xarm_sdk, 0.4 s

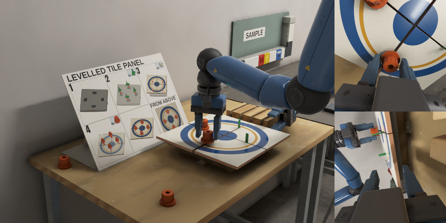R 402 -103 70, -1 98 -18, 0 -18 -98, 52. L 481 154 88, 0 0 -100, -92 -38 0, 44. Base. Camera -206 1079 579, 64 -69 -34, -74 -68 0
right.set_servo_cartesian([402.5, -103.0, 70.4, -100.6, 0.2, 0.4])
right.set_gripper_position(474)
left.set_servo_cartesian([481.2, 154.0, 87.9, 179.9, 0.1, -67.4])
left.set_gripper_position(400)
base.move(0.0, 0.0, 0.0)

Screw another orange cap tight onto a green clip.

right.set_servo_cartesian([402.5, -103.0, 70.4, -100.6, 0.1, 0.3])
left.set_servo_cartesian([480.9, 154.4, 87.2, 180.0, 0.2, -12.4])
base.move(0.1, 0.1, 0.0)
